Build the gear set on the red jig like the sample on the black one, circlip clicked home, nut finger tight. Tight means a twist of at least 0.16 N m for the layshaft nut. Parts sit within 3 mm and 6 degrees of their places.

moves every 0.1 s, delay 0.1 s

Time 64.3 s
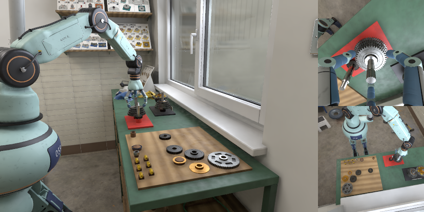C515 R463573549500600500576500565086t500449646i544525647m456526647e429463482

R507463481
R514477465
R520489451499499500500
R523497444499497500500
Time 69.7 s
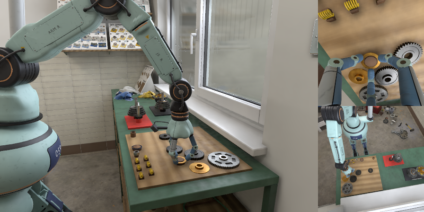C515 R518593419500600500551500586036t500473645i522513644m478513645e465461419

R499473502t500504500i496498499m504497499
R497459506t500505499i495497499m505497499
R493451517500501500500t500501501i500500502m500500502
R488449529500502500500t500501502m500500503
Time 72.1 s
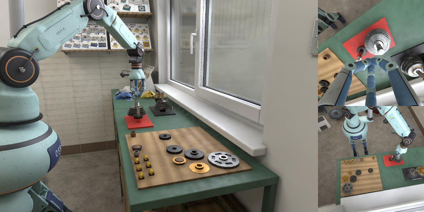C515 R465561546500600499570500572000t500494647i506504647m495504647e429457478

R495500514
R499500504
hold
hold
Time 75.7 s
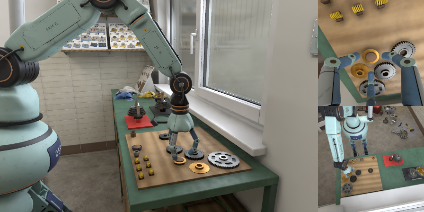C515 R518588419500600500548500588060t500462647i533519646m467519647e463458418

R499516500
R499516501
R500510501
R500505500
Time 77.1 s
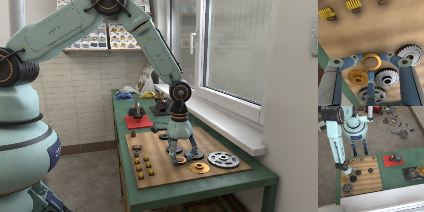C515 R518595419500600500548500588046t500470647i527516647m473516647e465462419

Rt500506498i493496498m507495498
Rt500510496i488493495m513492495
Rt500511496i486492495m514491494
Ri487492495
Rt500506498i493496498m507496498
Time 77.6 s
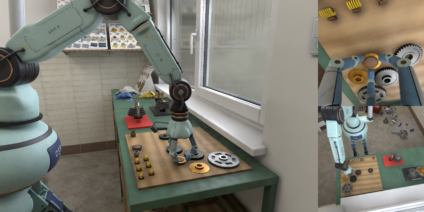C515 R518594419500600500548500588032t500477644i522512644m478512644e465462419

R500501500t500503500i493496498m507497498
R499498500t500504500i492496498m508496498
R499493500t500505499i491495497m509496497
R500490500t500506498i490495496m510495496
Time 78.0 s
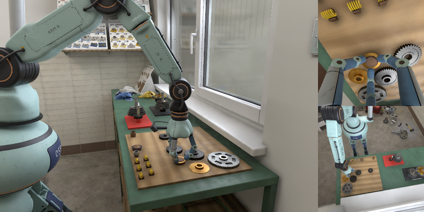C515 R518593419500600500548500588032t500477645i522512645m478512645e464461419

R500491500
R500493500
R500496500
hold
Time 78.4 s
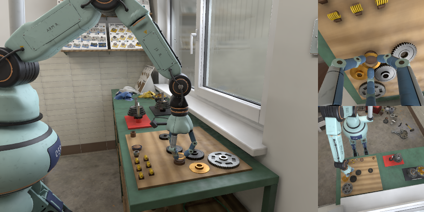C515 R518590419500600500548500588032t500477645i522512645m478512645e463459419

hold
R500487501
R499474504
R496461511
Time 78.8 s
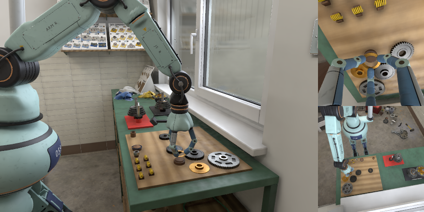C515 R518584420500600500548500588032t500477645i522512645m478512645e461455419

R491455520500501500500
R487457533500503500500
R483465543500504501500
R481475549500503501500
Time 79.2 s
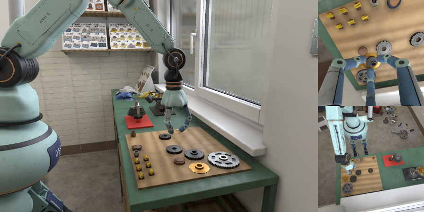C515 R513568431501600500551500586032t500477645i522512645m478512645e452445423

R479483553500503501500
R479490556500504501500
R478495557501504500500
R478498557501503500500
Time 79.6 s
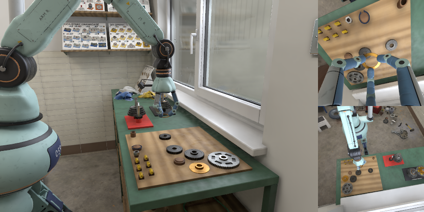C515 R502561457500600500556500583032t500477645i522512645m478512645e442438434

R478499556501503501500
R478500556501504501500
R479501557500504500500
R479501556500503500500
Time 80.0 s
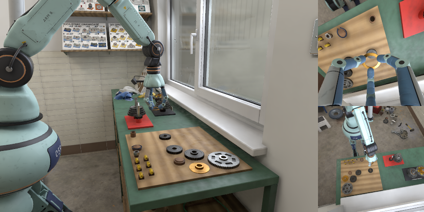C515 R492561482500600499560500580032t500477645i522512645m478512645e438439445

R478500557501503501500
R478500556501504501500
R478500556501504500500
R478500557501503500500
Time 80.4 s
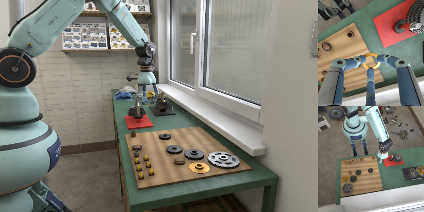C515 R481561507500600499565501576032t500477645i522512645m478511645e435443457

R478500556501503500500
R478500556501504500500
R479500555501503500500
R480500553501502500500
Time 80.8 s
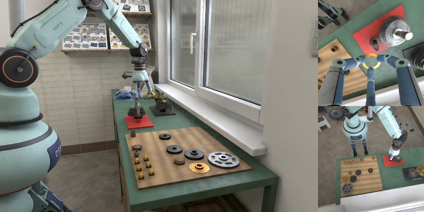C515 R472561528500600499568500573032t500477645i522512645m479511645e432448467

R481500550501502500500
R485500539
R489501526
R495500513
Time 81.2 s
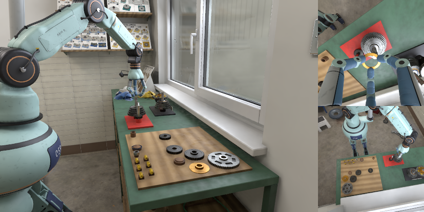C515 R464561548500600500570500571032t500477645i522512645m479511645e428458479

R499500504
hold
hold
R500509500
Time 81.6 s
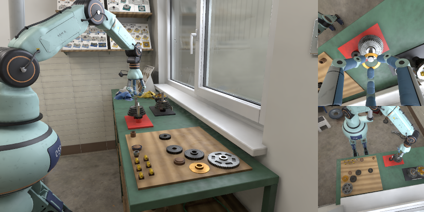C515 R464561549500600500570500571032t500477645i522512645m479511645e428459480

R499518500
R499525500
R500527500
R500524500
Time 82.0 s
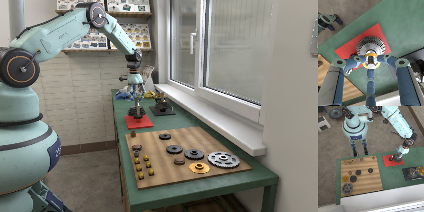C515 R463571549500600500570500572032t500477645i522512645m479511645e429464482

R500519500
R500513500
R500509500
R500505500
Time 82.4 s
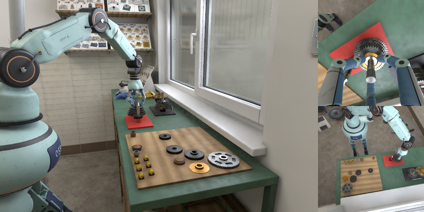C515 R463577549500600500570500572032t500477645i521512645m479511645e430466484

R500503500
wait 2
Rt500504499i492496497m508496497
R500500500t500497500i499500499m501500499
Rt500489501i507504501m493505501
Rt500486502i510506502m490507502
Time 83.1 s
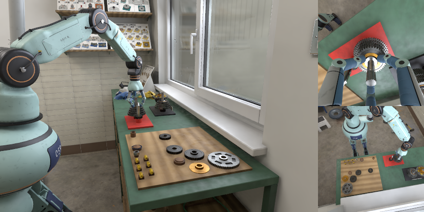C515 R463578549500600500570500572032t500477645i521512645m478511645e430467484

R500499500t500487502i511506502m489507502
R500498500t500490502m494504501
R500491500t500495501
R500482500t500501500i501500500
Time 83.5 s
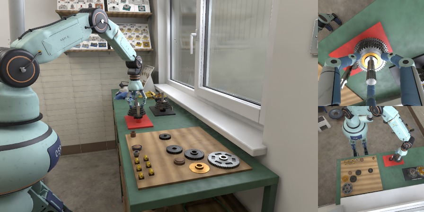C515 R463577549500600500570500572059t500461647i532518647m468518647e430466483

R500469498
R501461493i499500500
R502468479i499500500
R504479464500498501500
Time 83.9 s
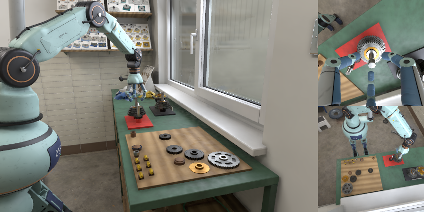C515 R464563547501600501570499572058t500463647i532519647m468519647e428456477

R505491451499496501500
R506497443499494500500
R506500440499493500500
R506500439499492500500
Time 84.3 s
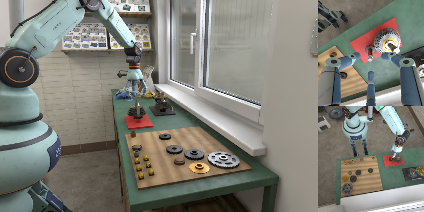C515 R466559525500600501565499576058t500463647i532519647m468519647e429443463

R506500440499492500500
R506500441499492500500
R506500441499492500500
R506501441499493500500
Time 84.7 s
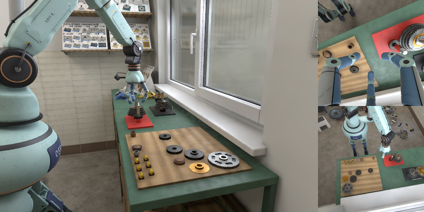C515 R470559498500600501555499584058t500463647i532519647m468519647e428435449

R506502441499493500500
R506504441499492500500
R506510441499492500500
R506516443499492500500
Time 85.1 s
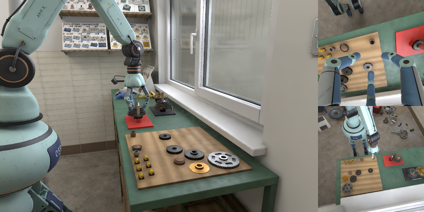C515 R473561472500600501544499590058t500463647i532519647m468519647e429430438

R505525448499493500500
R505534453499493500500
R504542465499493500500
R503546476499494500500
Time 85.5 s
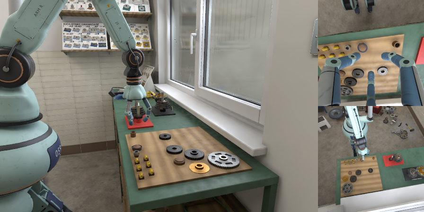C515 R475573450500600501534500594058t500463647i532518647m468519647e439435433

R502540488
R501528495500499499500
R500514499500497499500
R500504500499495499500
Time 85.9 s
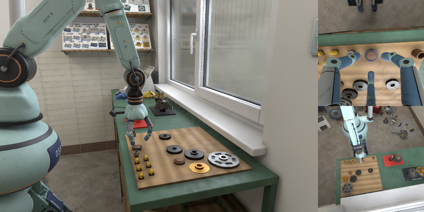C515 R476587446499600500530500595058t500463647i532518647m468519647e447443435

R500500500500496500500
hold
R500500500500500500500
hold
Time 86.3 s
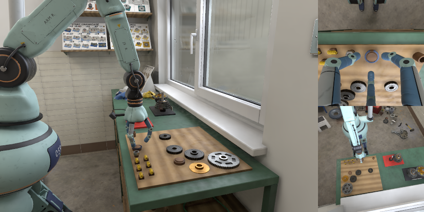C515 R476588446500600500525500597058t500463647i532518647m468519647e448444435

hold
R499508502
R499516503
R499515502
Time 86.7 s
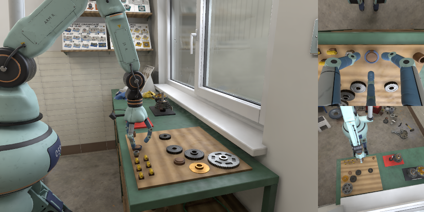C515 R476591446500600500525500597058t500463647i532518647m468519647e450446436

R500510500
R500505500
R500502500
hold
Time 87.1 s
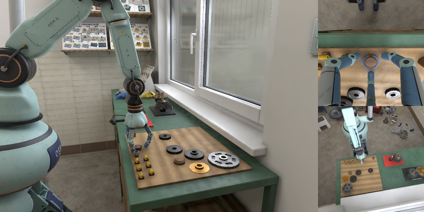C515 R476595446500600500525500597058t500463647i532518647m468519647e452448437

hold
Rt500506500i495497500m504497500
R500501500
Rt500506500i495497500m505497500
Rt500506500i495497500m505498500
